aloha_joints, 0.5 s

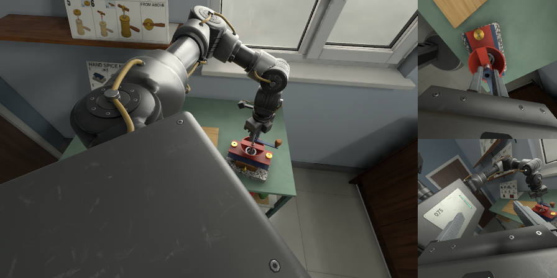R joints 49 37 -16 126 -63 42 -79, 362 -102 602, -37 93 -7, 88 32 -36, 110. L joints 85 48 -109 101 -68 -8 59, 480 361 216, 0 0 -100, 99 13 0, 21. Torso joints 942. Head 60 54. Camera 87 63 829, 30 51 -81, 86 -51 0
[1.477, 0.846, -1.902, 1.764, -1.188, -0.135, 1.034, 0.19, 0.848, 0.641, -0.287, 2.191, -1.101, 0.732, -1.372, 1.00, 0.942, 1.039, 0.942]

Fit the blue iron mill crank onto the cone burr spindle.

[1.448, 0.838, -1.905, 1.741, -1.163, -0.150, 1.018, 0.09, 0.848, 0.642, -0.287, 2.191, -1.101, 0.733, -1.373, 1.00, 0.942, 1.039, 0.942]
